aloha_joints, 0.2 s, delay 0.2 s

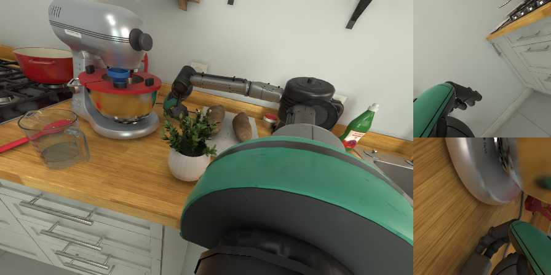R joints 47 105 -42 100 67 -57 -14, 441 -644 938, -16 -66 -73, 95 11 -30, 36, tips 15 21 124, 23 73 125, 6 71 125, -10 43 56, -22 42 51. L joints -10 44 22 139 37 -57 19, 479 306 905, 42 -5 -90, -90 8 -43, 96, tips 15 12 123, 21 -106 124, 4 -106 125, -13 -107 122, -28 -104 102. Torso joints 189. Base. Head -66 29. Camera 123 -83 1255, 26 -80 -54, -90 -41 18
[-0.172, 0.761, 0.391, 2.430, 0.651, -1.000, 0.323, 1.00, 0.015, 0.012, 0.123, 0.021, -0.106, 0.124, 0.004, -0.106, 0.125, -0.013, -0.107, 0.122, -0.028, -0.104, 0.102, 0.820, 1.825, -0.739, 1.746, 1.172, -1.002, -0.236, 0.38, 0.015, 0.021, 0.124, 0.023, 0.073, 0.125, 0.006, 0.071, 0.125, -0.010, 0.043, 0.056, -0.022, 0.042, 0.051, 0.189, 0.000, 0.000, 0.000, -1.150, 0.499]

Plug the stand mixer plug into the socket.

[-0.173, 0.760, 0.392, 2.430, 0.651, -1.000, 0.323, 1.00, 0.015, 0.012, 0.123, 0.021, -0.106, 0.124, 0.004, -0.106, 0.125, -0.013, -0.107, 0.122, -0.028, -0.104, 0.102, 0.850, 1.848, -0.668, 1.719, 1.246, -1.076, -0.328, 0.23, 0.018, 0.051, 0.115, 0.022, 0.055, 0.121, 0.005, 0.056, 0.120, -0.010, 0.043, 0.055, -0.021, 0.041, 0.052, 0.189, 0.000, 0.000, 0.000, -1.150, 0.499]
